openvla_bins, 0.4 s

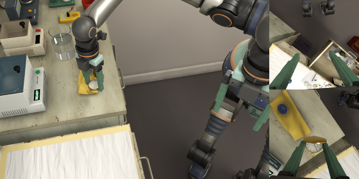R -139 -19 899, 1 66 75, 84 40 -36, 47. L 229 59 583, 1 65 76, 84 41 -36, 80. Camera 751, -1 -65 -76

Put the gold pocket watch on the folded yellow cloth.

100 99 159 128 128 127 117 128 128 128 128 128 128 255
